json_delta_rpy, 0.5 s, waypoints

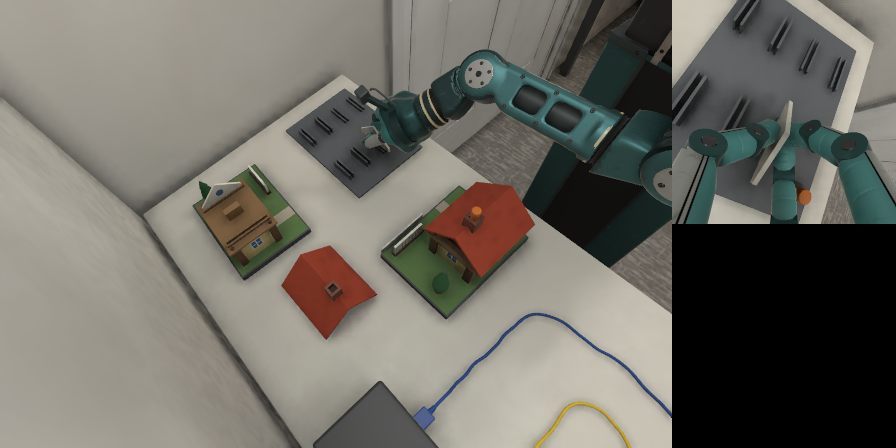R 207 -312 874, 9 -66 -74, -99 -14 0, 1, tips 0 -12 152, 6 3 151, -6 4 151. Base. Camera 493 116 1464, -17 -46 -87, -83 55 -13

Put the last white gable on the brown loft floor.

{"arm": {"position": {"x": 69.3, "y": 14.0, "z": 30.0}, "rotation": {"roll": -0.2, "pitch": -1.1, "yaw": 19.5}, "grip": 0.03, "thumb": {"thumb_x": 0.0, "thumb_y": 16.9, "thumb_z": -9.3}, "index": {"index_x": -17.6, "index_y": -10.2, "index_z": -12.7}, "middle": {"middle_x": 17.1, "middle_y": -10.5, "middle_z": -11.6}}, "base": {"forward": 0.1, "left": 0.0, "turn_left": 0.0}}
